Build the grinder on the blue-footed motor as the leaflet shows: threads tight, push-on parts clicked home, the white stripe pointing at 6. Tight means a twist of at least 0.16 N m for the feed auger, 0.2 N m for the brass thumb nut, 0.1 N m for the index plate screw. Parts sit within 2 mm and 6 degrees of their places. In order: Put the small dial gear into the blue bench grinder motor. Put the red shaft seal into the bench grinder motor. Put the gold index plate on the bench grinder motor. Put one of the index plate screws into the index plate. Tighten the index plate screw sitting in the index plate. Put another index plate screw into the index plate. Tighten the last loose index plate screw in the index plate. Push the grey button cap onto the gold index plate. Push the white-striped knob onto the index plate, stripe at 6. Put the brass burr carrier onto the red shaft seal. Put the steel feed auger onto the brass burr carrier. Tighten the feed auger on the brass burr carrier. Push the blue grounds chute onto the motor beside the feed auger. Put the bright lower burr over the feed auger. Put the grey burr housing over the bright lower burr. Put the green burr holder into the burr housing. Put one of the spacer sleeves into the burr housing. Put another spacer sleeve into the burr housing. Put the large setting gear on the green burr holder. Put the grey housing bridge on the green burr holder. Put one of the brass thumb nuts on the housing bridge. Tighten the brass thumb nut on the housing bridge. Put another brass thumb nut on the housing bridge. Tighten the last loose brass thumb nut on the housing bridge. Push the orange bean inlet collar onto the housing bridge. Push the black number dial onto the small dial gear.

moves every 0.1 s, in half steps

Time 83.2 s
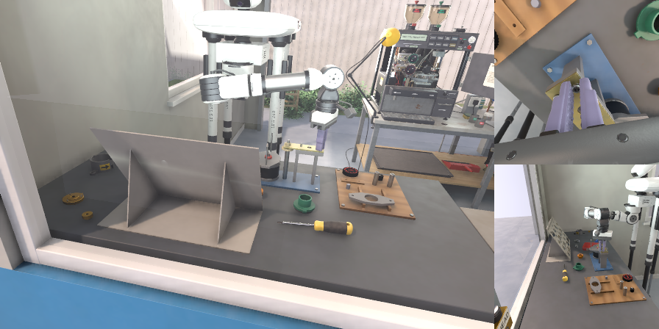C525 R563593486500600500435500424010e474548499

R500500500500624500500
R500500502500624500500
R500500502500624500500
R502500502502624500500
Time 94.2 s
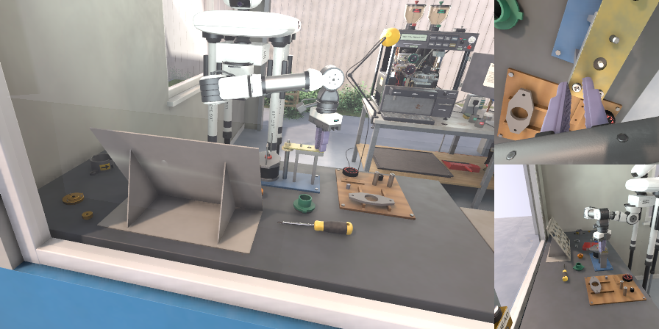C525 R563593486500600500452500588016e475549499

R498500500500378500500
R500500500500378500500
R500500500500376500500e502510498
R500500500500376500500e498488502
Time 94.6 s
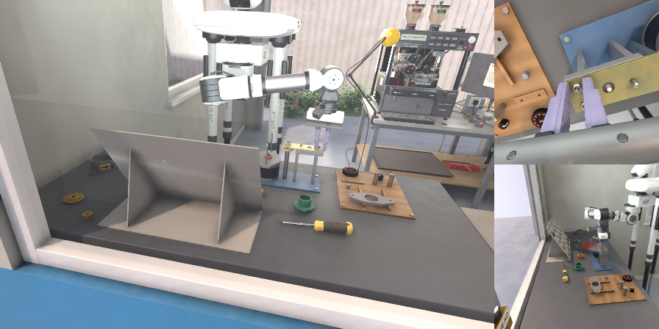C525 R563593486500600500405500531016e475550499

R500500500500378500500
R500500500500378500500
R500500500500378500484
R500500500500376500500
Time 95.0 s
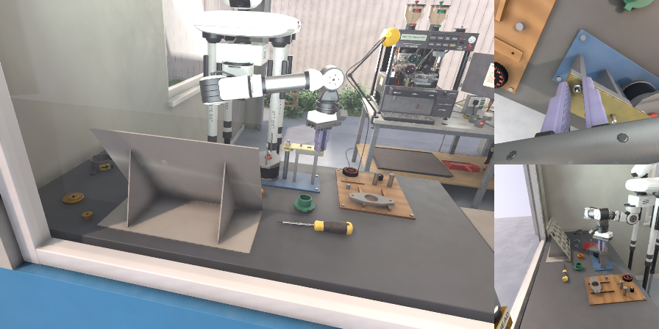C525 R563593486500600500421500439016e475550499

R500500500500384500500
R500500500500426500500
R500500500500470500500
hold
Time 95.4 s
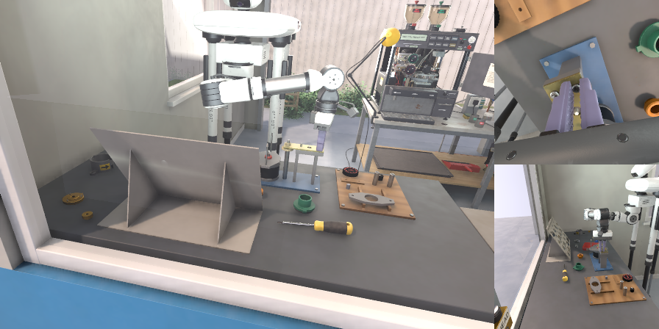C525 R563593486500600500465500406009e475552498

hold
hold
hold
R500500500500550500500
R500500500500598500500
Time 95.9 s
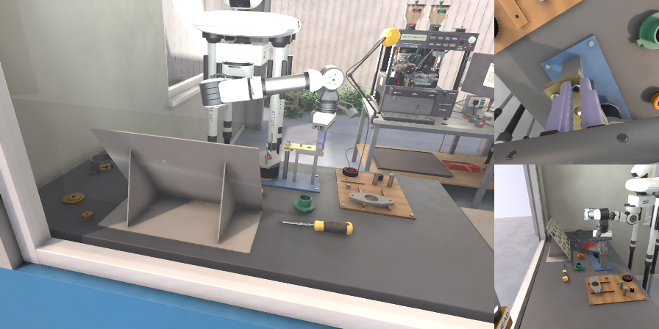C525 R563593486500600500445500416009e475552498

R500500500500622500500
R502500500500624500500
R502500500500626500500
R502500500500626500500
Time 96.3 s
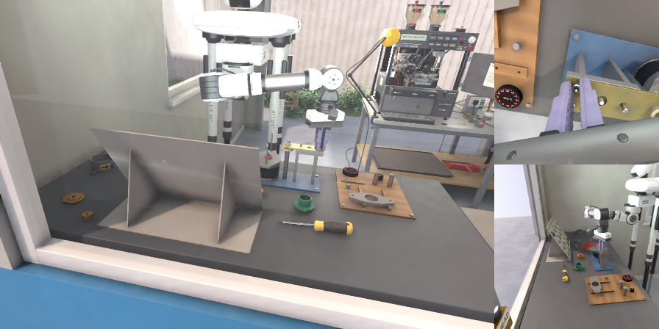C525 R563593486500600500403500477009e474548499

R500500500500626500500
R502500500500624500500
R502500500500624500500
R502500500500624500500
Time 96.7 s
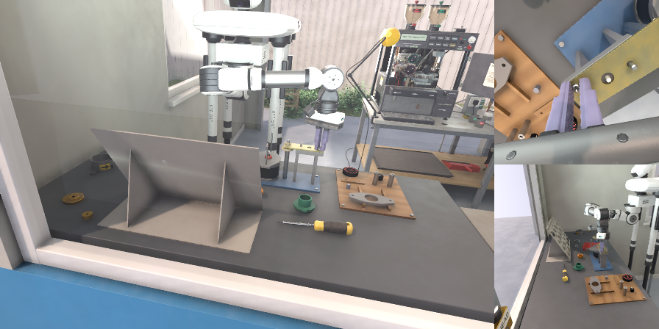C525 R563593486500600500421500561009e474543500

R502500500500626500500
R502500500500626500500
R502500500500626500500
R502500500500624500500
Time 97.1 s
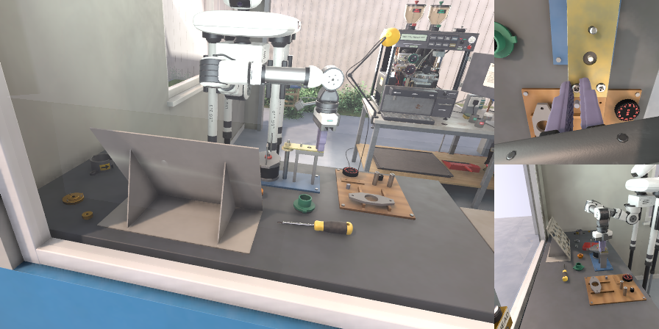C525 R563593486500600501508499600009e474537502

R502500500500624500500e500474508
R502500500498626500500e500498500
R502500500498626500500
R502500500500624500500e500500500
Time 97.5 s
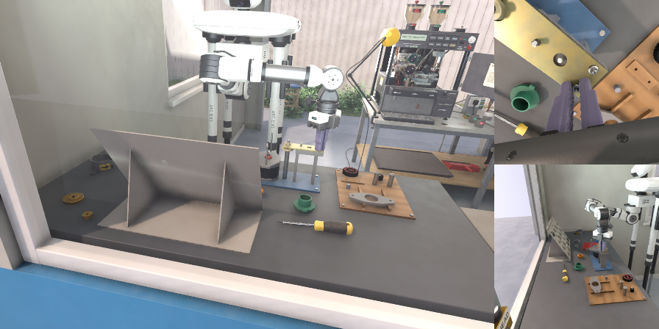C525 R563593486500600500582500557009e474534503

R502500500500624498500e500506498
R502500500500626498500
R502500500500626500500e500506498
R502500500500626500500e502506498
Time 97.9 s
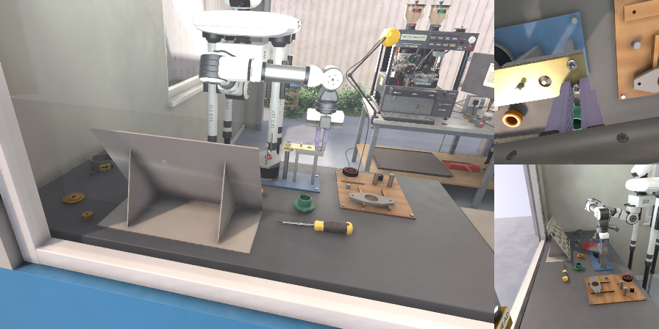C525 R563593486500600500596500473009e474534503

R502500500500624500500e500506498
R502500500500624500500e500504498
R502500500500626500500
R502500500500618498500
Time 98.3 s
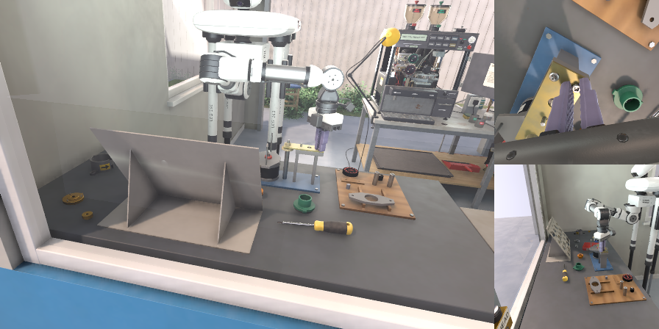C525 R563593486500600500540500409009e474534503

R502500500500576498500
R502500500500530500500
hold
R502500500500500500500
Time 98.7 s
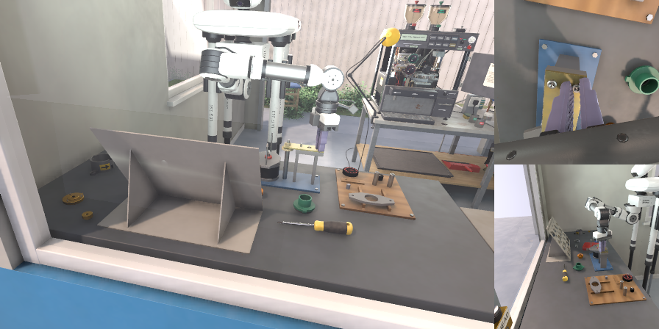C525 R563593486499600500518500402009e474531504

hold
R502500500500498498510
R502500500500486498506
R502500500500470500500
R502500500500434500500e499524492
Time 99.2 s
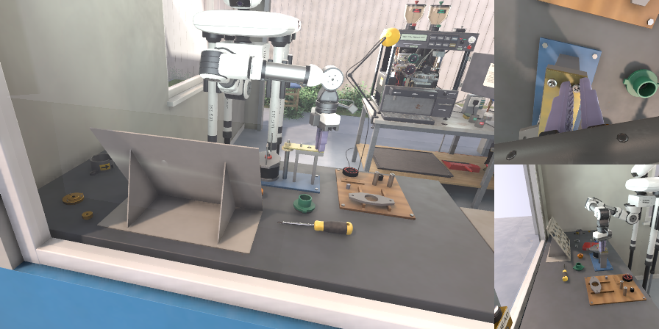C525 R563593486500600500527500404016e474532504

R500500500500398500500
R498500500500380500500
R500498498500378500500
R500500500500378500500
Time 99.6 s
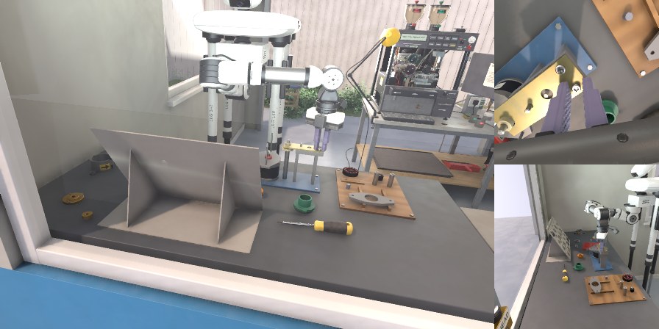C525 R563593486500600500586500449015e474538502

R500500500500376500500
R500500500500376500500e500532492
R500500500500376500500
R500500500500378500500
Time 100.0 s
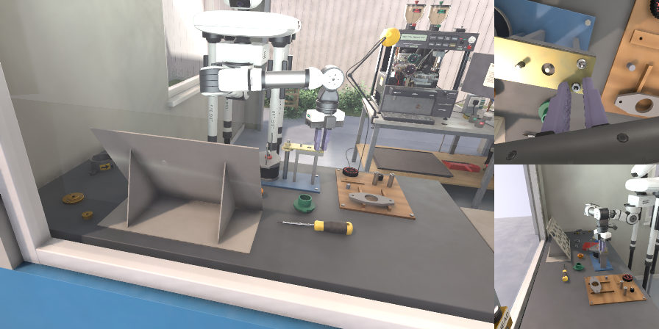C525 R563593486500600500594500534015e474544500

R500500502500378500500
R500500500500376498500
R500500500500376498500
R500500500500376500500
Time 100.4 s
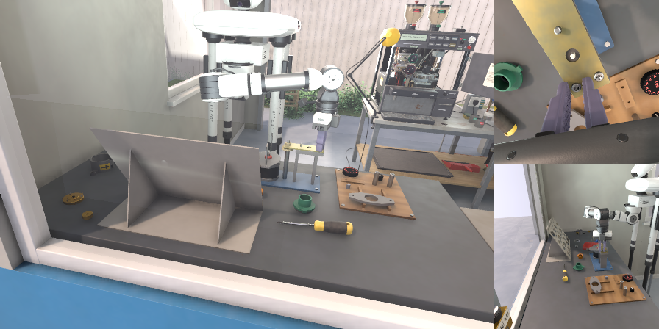C525 R563593486500600500535499594015e474548499

R500500500498378500500e502502500
R500500500500378500500e498490502
R498500500500378500500
R500500500500376500500
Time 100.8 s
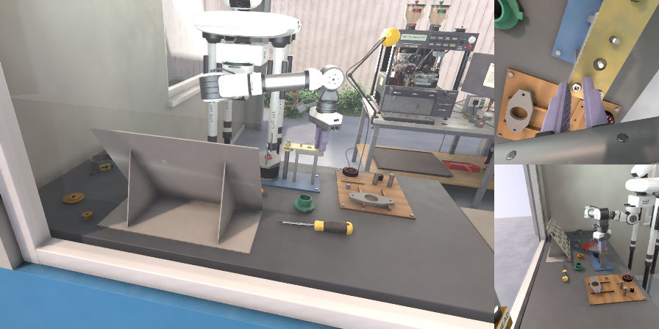C525 R563593486500600500452500588015e474548499

R502500500500376500500
R500500500500376500500e500488502
R500500500500378500500
R498498500500378500500
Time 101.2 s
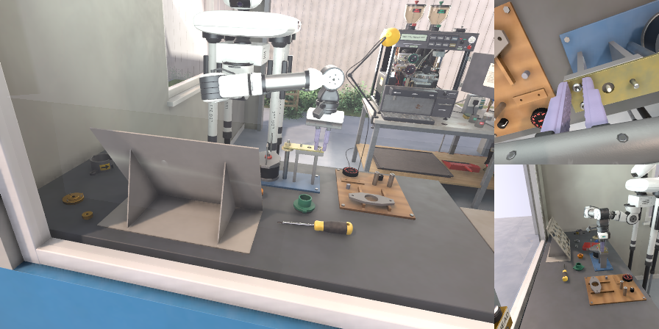C525 R563593486500600500402500519015e474548499

R500500500500376500500
R500500498500376500500e498488502
R500500500500376500485
R500498500500378500500
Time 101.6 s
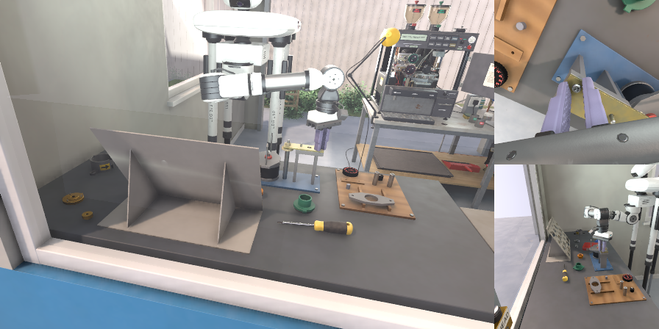C525 R563593486500600500416500446015e474548499

R500500500500386500500
R500500500500426500500
R500500500500468500500
hold
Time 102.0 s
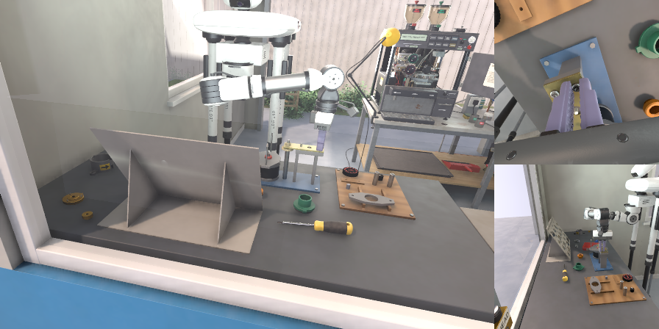C525 R563593486500600500466500406009e475550499

hold
hold
hold
R500500500500550500500
R500500500500600500500
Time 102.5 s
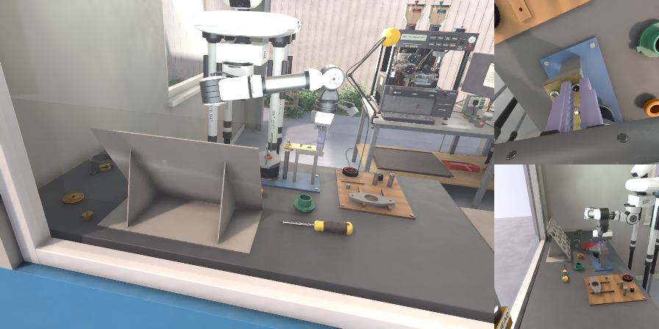C525 R563593486500600500456500410009e475550499

R500500500500624500500
R500500500500624500500
R500500500500626500500
R502500500500626500500
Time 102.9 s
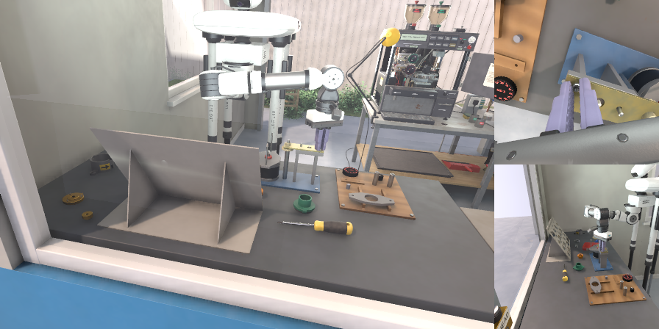C525 R563593486500600500403500476009e474545500

R502500500500626500500
R502500500500624500500
R502500500500624500500
R502500500500626500500
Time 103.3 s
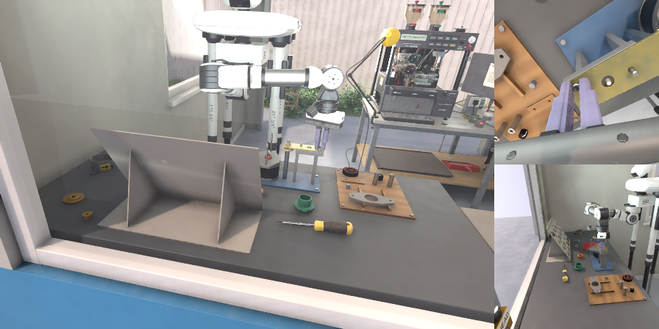C525 R563593486500600500420500560009e474540501

R502500500500626500500
R502500500500626500500
R502500500500626500500e499480506
R502500500500626500500e500494502
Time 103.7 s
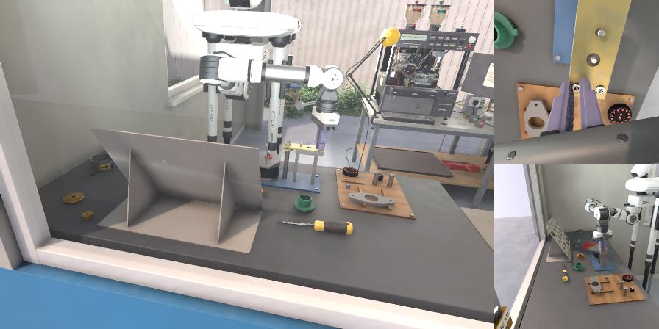C525 R563593486500600500496500600009e474535503

R502500500500626500500
R502500500500626500500e500504498
R502500500500624500500e500504498
R502500500500624500500e500500500
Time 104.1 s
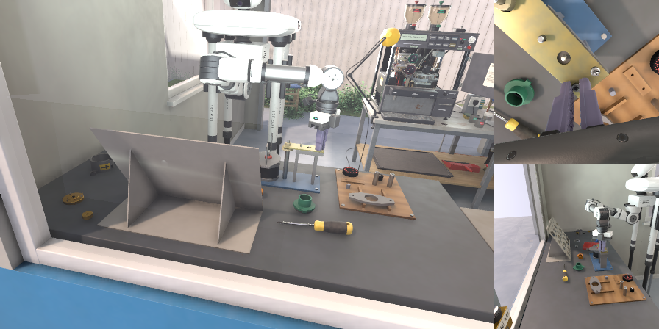C525 R563593486500600501575500566009e474534503

R502500500498626500500e500502500
R502500500498626500500
R502500500500626500500e500504498
R502500500500626500500e500504498
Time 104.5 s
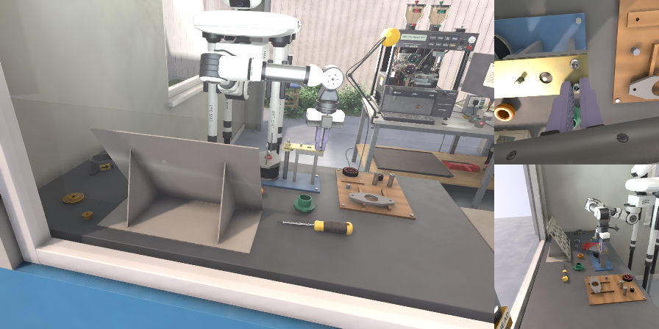C525 R563593486500600500599500484009e474534503

R502500500500626500500e500500500
R502500500500626500500e500502500
R502500500500626500500e500500500
R502500500500616500500
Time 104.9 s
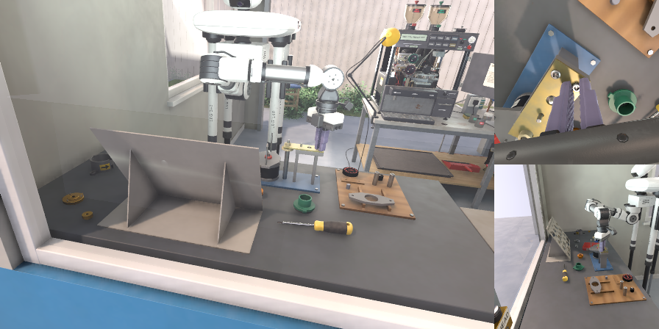C525 R563593486500600500549500413009e474534503

R502500500500576500500
hold
R502500500500506498500
hold
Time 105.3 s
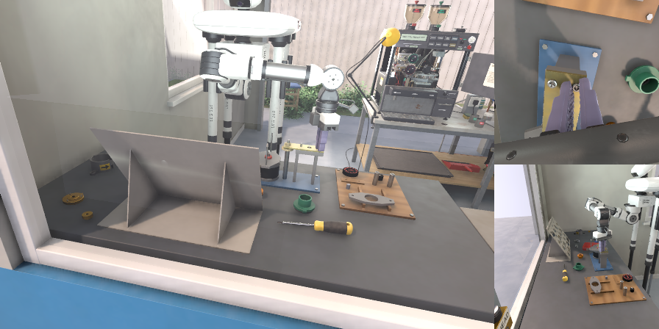C525 R563593486499600500518500402009e474532504

hold
R502500500500486500510
R502500500500470500507
R502500500500434500500
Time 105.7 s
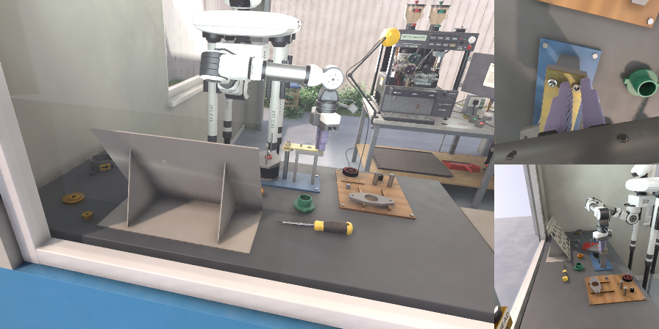C525 R563593486500600500526500403018e474532503

R500500500500400500500
R498500500500382500500
R500500500500380498500
R500502500500380500500e498534490
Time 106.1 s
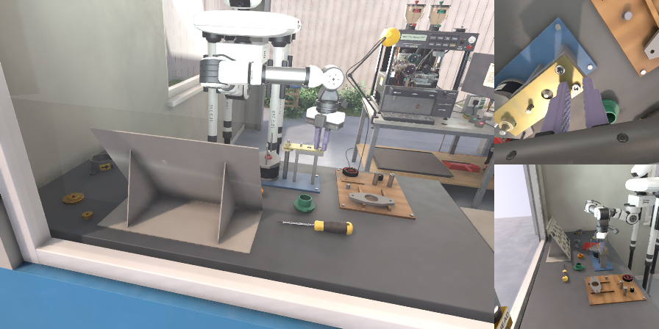C525 R563593486500600500585500448016e474538502

R500500500498378500500
R500500500498378500500
R500500500500378500500
R500500500500380500500
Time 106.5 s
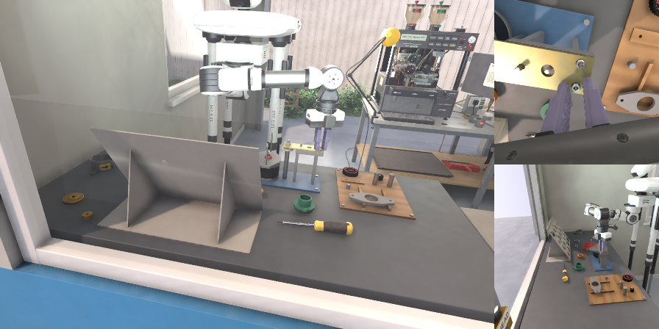C525 R563593486500600500595500530016e474543500

R500500500500380500500
R500500500500378500500e503530493
R500502500500378500500
R500502500500380500500
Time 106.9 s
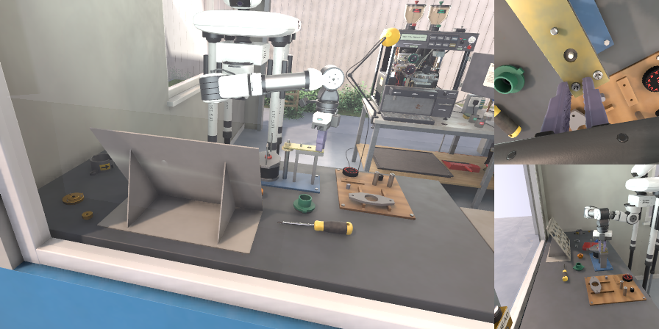C525 R563593486500600500540500592016e474549499

R500500500500380500500e500500500
R500498500500380500500e498488502
R498498498500378500500
R498500500500378500500
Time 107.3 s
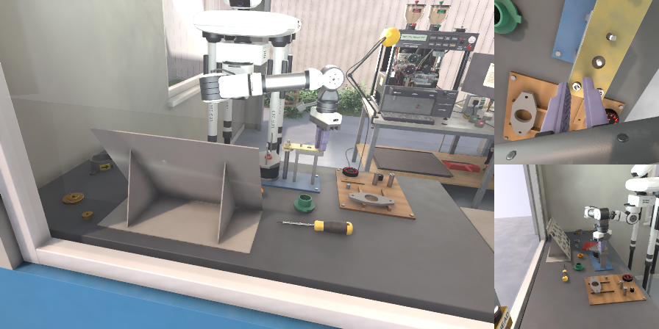C525 R563593486500600500457500590016e474548499

R500502500500378500500
R502500500500380500500e498488502
R502500500500380500500
R500500500500380500500
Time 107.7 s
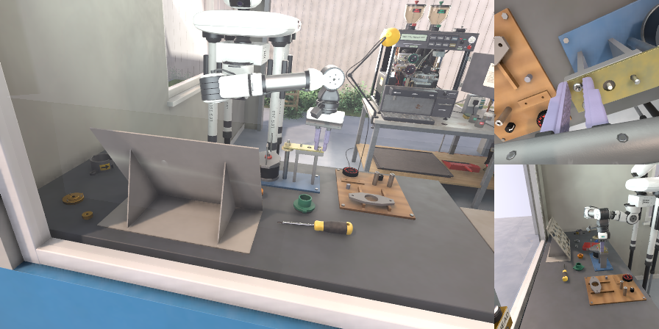C525 R563593486500600500404500527016e475548499

R500502500500378500500
R500500500500378500500e496490503
R500498500500378500484e497480505
R498498500500380500500
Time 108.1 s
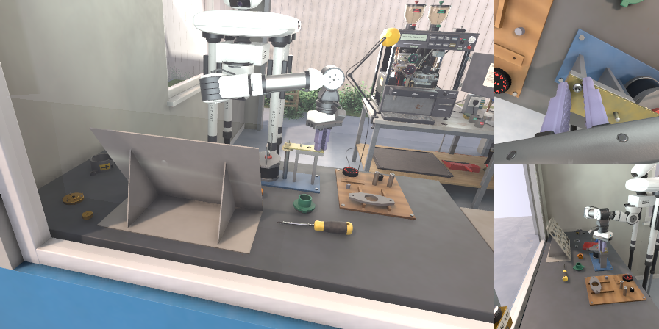C525 R563593486500600500411500454016e475548499

R500500500500388500500
R500502500500426500500
hold
hold
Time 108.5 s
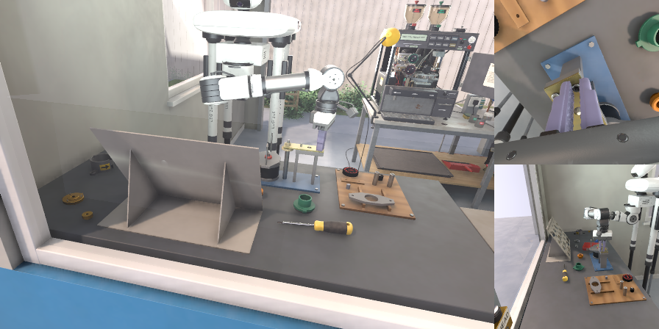C525 R563593486500600500457500410009e475550499

R500500500500500500500
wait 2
R500500500500544500500
R500500500500588500500
R500500500500610500500
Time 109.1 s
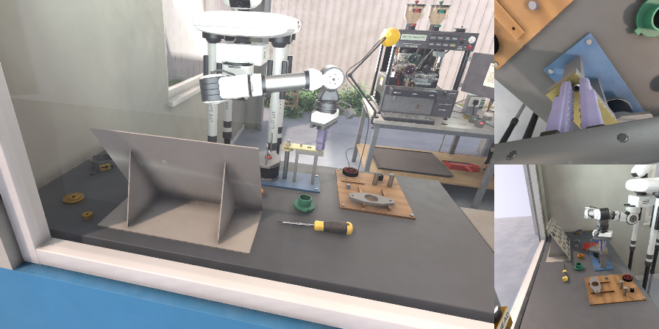C525 R563593486500600500433500426009e474548499

R500500500500610500500
R500500500500610500500
R500500500500612500500
R500500502500612500500
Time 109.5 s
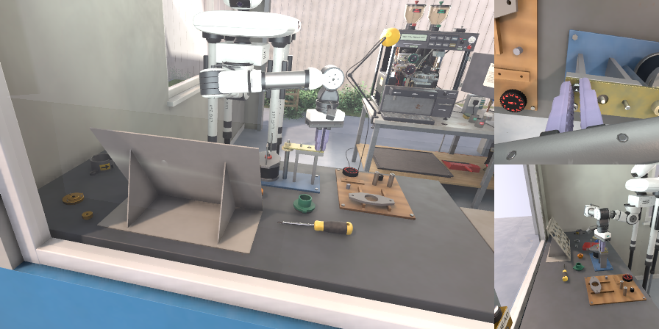C525 R563593486500600500400500495009e474544500

R502500502500612500500
R502500502500610500500
R502500502500610500500
R502500500500610498500
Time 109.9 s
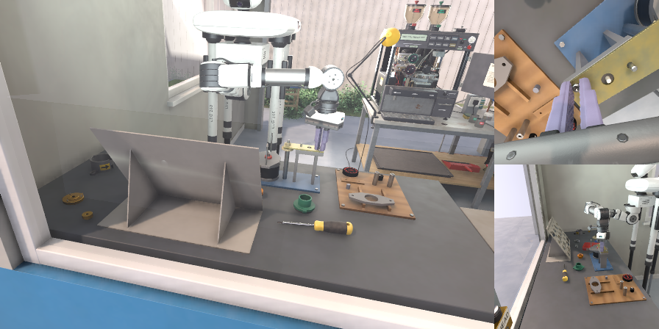C525 R563593486499600500426500567009e474539501

R502500500500612498500
R502500500500612498500
R504500499500612500500
R504500499500610500500e500498500
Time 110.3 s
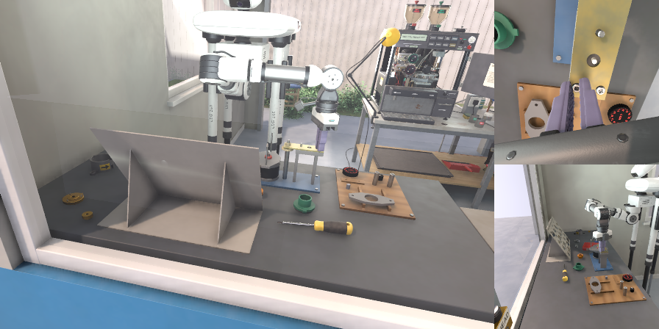C525 R563593486500600500495500600009e474534503

R504500499500610498500e499508496
R504500499500612498500e498502498
R504500499500612498500e500506498
R504500499500612498500
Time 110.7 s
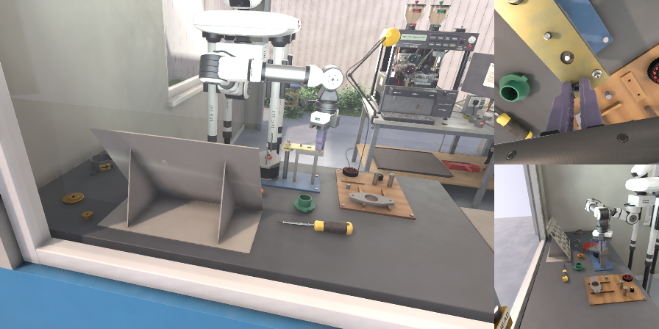C525 R563593486500600500567500574009e474534503

R504500497500606498500e501490504
R500500500500474500500e500504498
hold
hold
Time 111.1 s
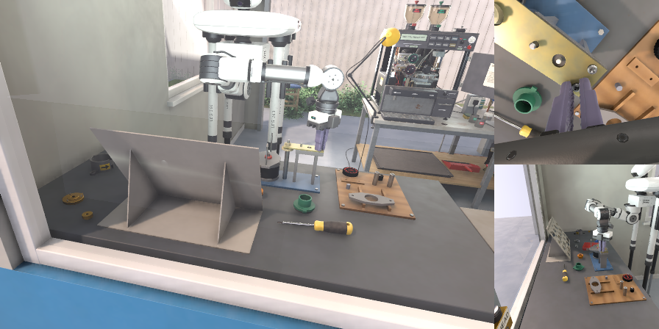C525 R563593486500600500575500566009e474535503

hold
R500500500500498500500
R500500500500512500500
R500500500500554500500
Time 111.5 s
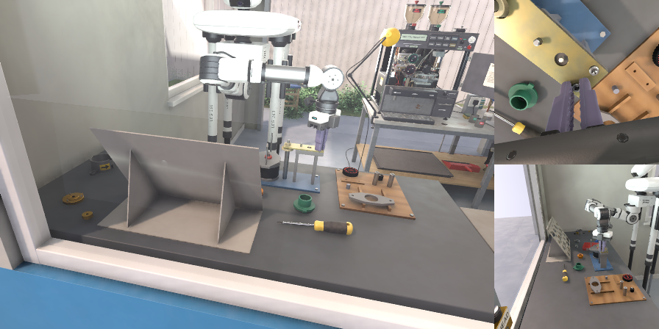C525 R563593486500600500574500567009e474535503

R502500500500596500500e500502500
R502500500500616500500
R502502502502620500500e500506498
R502502502500620500500e499510496
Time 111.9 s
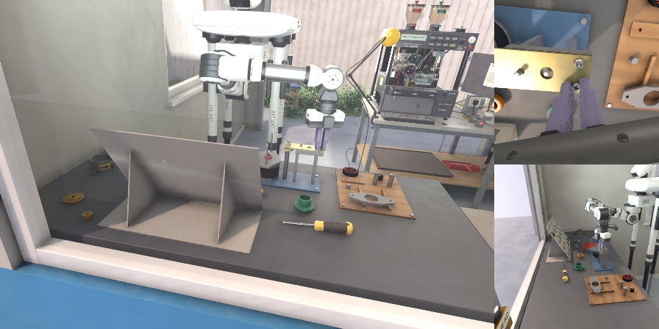C525 R563593486500600500600500500009e474534503

R502502502500606500510
R502500500500564500508
hold
hold
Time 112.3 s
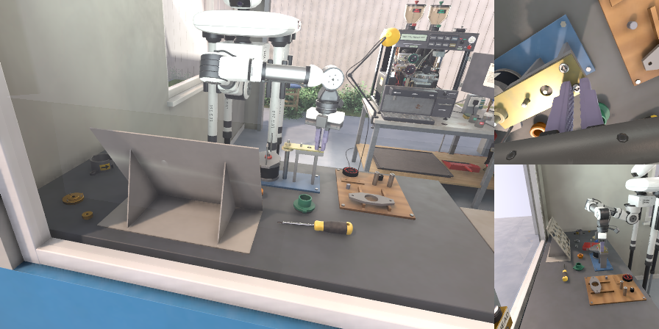C525 R563593487500600500588500452009e474534503

hold
hold
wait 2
R502484500
R508468499500498500500
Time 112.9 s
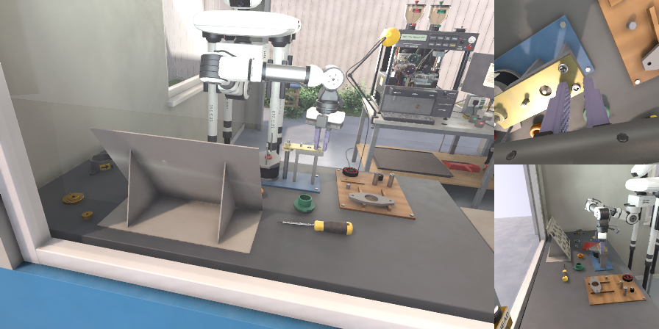C525 R563592486500600500588500453017e474533503

R526470495500494500500
R545490491500488500500
R567518487500480500500
R584542484500476500508
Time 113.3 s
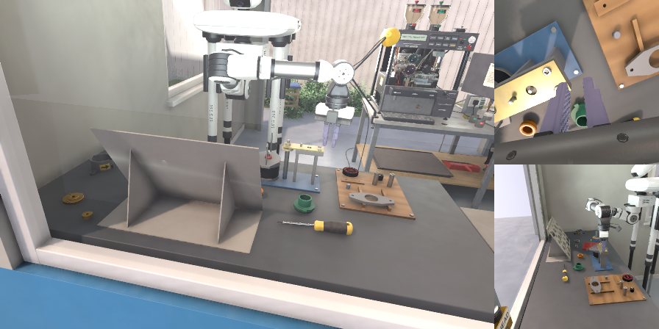C525 R571589485500600500592500460017e483533502

R592564482500474500500
R586580482500476500500
R564592486498482498500
R541592492498488498500
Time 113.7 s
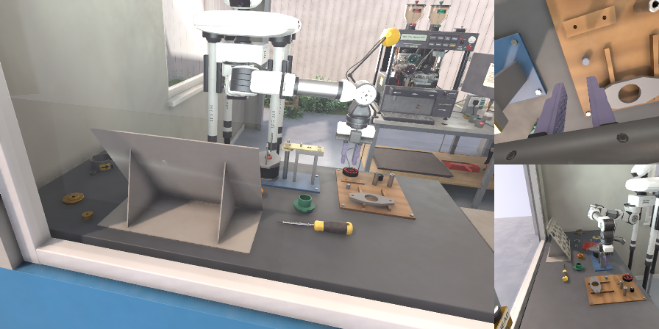C525 R588605481500600501597501475025e500543499

R520574496
R507552497
R502530498
R500516500
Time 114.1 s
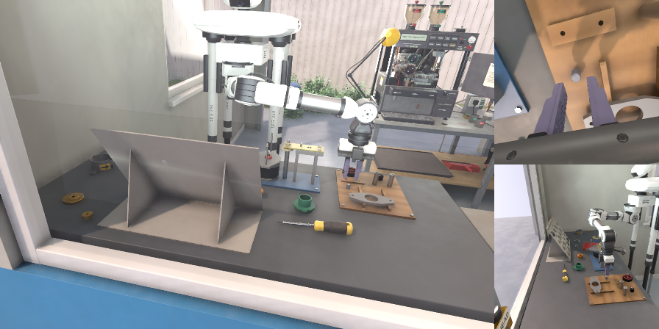C525 R591616481500600500597500478025e502549498

R500506500
hold
hold
hold
R500514500
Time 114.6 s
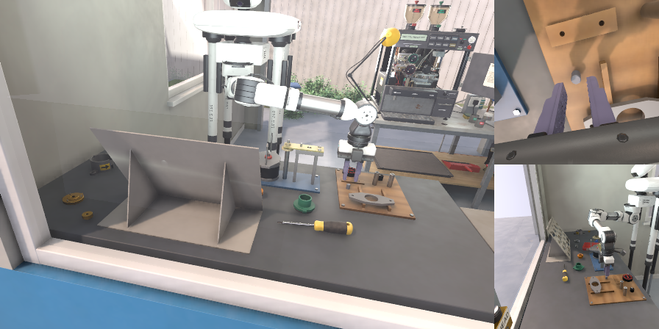C525 R591617481500600500597500478025e502549498

R500526500500498500500
R500532502
R500528500
R500520500
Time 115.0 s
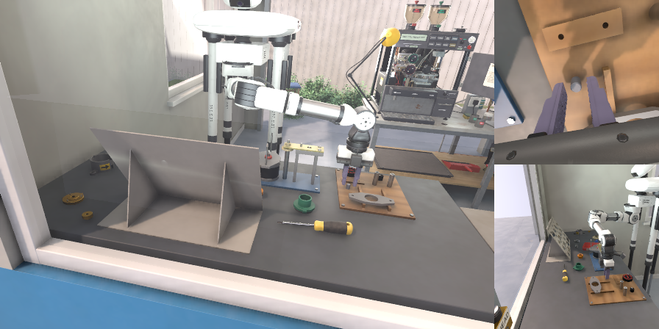C525 R591623481500600500598500478025e503552498

R500512500
R500504500
hold
R500500500500500500475
hold
